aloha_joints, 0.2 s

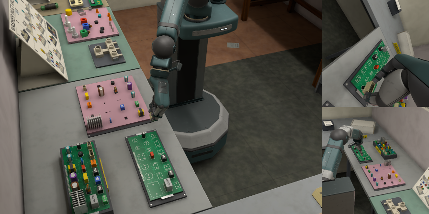R joints 35 46 71 27 -40, 636 -415 94, -14 -37 -92, 99 -7 -13, 12, tips 15 27 124, 15 64 126, 7 45 63. Torso joints 541. Base. Camera 1462 -667 909, -70 24 -67, 33 95 0
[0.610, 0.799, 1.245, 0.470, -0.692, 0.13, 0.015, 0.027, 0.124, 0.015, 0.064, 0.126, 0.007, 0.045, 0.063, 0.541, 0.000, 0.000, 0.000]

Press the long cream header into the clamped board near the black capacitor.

[0.568, 0.943, 0.985, 0.579, -0.693, 0.00, 0.016, 0.039, 0.121, 0.017, 0.052, 0.122, 0.007, 0.045, 0.063, 0.541, 0.000, 0.000, 0.000]
